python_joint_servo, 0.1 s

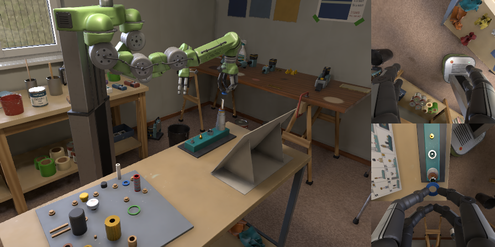R joints -30 68 18 23 125 141 12, 624 116 281, -1 0 -100, -80 60 1, 14, tips 19 -14 147, 18 16 147, -18 6 144, -18 -6 144. L joints 38 -41 94 65 105 165 157, 346 402 167, 0 0 -100, 0 -100 0, 126, tips 18 74 147, 18 -74 147, -18 -74 147, -18 74 147. Torso joints 740. Base. Camera 597 -1294 751, -12 89 -44, 99 15 2
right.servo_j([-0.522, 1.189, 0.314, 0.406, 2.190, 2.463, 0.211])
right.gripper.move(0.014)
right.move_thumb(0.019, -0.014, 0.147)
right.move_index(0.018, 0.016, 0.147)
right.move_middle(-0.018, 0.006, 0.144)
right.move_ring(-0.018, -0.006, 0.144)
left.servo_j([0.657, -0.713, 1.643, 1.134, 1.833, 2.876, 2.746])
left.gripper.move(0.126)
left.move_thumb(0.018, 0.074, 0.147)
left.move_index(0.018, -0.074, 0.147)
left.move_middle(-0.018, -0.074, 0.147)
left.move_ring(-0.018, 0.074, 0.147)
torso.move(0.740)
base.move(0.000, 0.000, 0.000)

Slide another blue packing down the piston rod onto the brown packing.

right.servo_j([-0.518, 1.075, 0.416, 0.441, 2.159, 2.500, 0.179])
right.gripper.move(0.000)
right.move_thumb(0.019, -0.004, 0.143)
right.move_index(0.018, 0.000, 0.141)
right.move_middle(-0.018, 0.000, 0.141)
right.move_ring(-0.018, -0.001, 0.142)
